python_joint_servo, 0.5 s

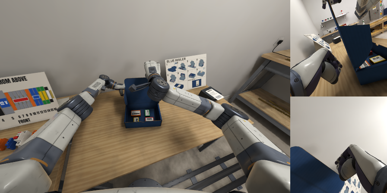R joints 63 24 -66 114 -11 -78 64, 633 -17 317, 76 3 -65, 64 13 76, 0, tips 21 44 80, 17 47 124, 6 44 75, -10 40 66, -22 39 60. L joints 68 14 -61 19 126 -88 -83, 647 111 90, -26 -45 -85, -18 89 -42, 0, tips 21 -44 80, 17 -47 124, 6 -44 74, -10 -40 66, -22 -39 60. Torso joints 681. Base. Head 0 45. Camera 131 -1 615, 71 0 -71, 0 -100 0
right.servo_j([1.096, 0.423, -1.159, 1.995, -0.184, -1.358, 1.119])
right.gripper.move(0.000)
right.move_thumb(0.021, 0.044, 0.080)
right.move_index(0.017, 0.047, 0.124)
right.move_middle(0.006, 0.044, 0.075)
right.move_ring(-0.010, 0.040, 0.066)
right.move_little(-0.022, 0.039, 0.060)
left.servo_j([1.190, 0.246, -1.062, 0.332, 2.195, -1.538, -1.442])
left.gripper.move(0.000)
left.move_thumb(0.021, -0.044, 0.080)
left.move_index(0.017, -0.047, 0.124)
left.move_middle(0.006, -0.044, 0.074)
left.move_ring(-0.010, -0.040, 0.066)
left.move_little(-0.022, -0.039, 0.060)
torso.move(0.681)
base.move(0.000, 0.000, 0.000)
head.move(-0.001, 0.786)

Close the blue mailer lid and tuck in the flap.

right.servo_j([1.085, 0.302, -1.216, 1.875, -0.297, -1.382, 1.141])
right.move_index(0.017, 0.049, 0.125)
right.move_middle(0.006, 0.043, 0.074)
left.servo_j([1.198, 0.071, -1.051, 0.121, 2.191, -1.515, -1.533])
left.move_index(0.017, -0.048, 0.125)
left.move_middle(0.007, -0.044, 0.074)
left.move_ring(-0.010, -0.040, 0.067)
left.move_little(-0.023, -0.039, 0.061)
torso.move(0.682)
